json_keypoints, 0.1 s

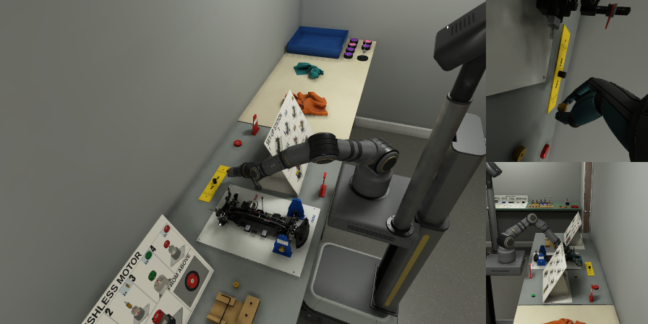R 617 44 59, 33 -70 -64, 91 42 0, 6, tips 13 27 104, 13 52 105, 6 38 53. Base. Camera 133 944 1066, 32 -66 -68, -92 -39 -6
{"arm": {"points": [578.2, 127.5, 135.6, 605.6, 38.4, 59.0, 628.7, 49.2, 59.0], "thumb": [12.7, 27.0, 104.1], "index": [12.9, 52.2, 105.1], "middle": [5.8, 38.0, 53.1]}, "base": [0.0, 0.0, 0.000]}

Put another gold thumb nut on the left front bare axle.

{"arm": {"points": [573.6, 137.6, 187.2, 603.5, 49.7, 110.6, 621.6, 58.2, 110.6], "thumb": [13.6, 37.7, 100.4], "index": [14.9, 42.0, 101.1], "middle": [5.7, 38.1, 53.1]}}
